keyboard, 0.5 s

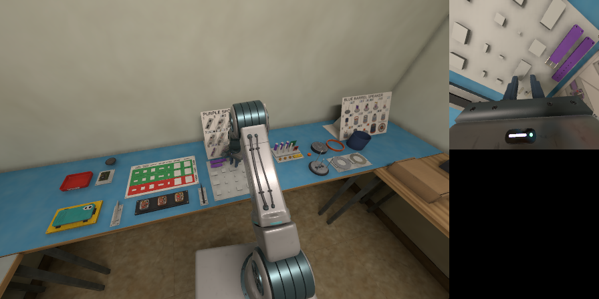R 56 735 630, 0 100 0, -77 0 63, 25. Base. Camera 770, 0 70 72, 100 0 0

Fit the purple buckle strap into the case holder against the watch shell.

> a68 f2 w3 e20
